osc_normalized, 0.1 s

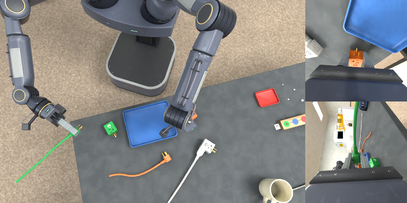R 719 31 130, 30 94 -17, 5 -20 -98, 24. L 516 412 26, -25 20 -95, -59 -80 -1, 39. Camera 750 348 936, -27 -10 -96, -31 95 -1

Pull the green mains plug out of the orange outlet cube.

[0.000, 0.000, 0.000, 0.000, 0.000, 0.000, 1.00, 0.000, 0.001, -0.014, 0.000, 0.000, 0.000, 0.46]
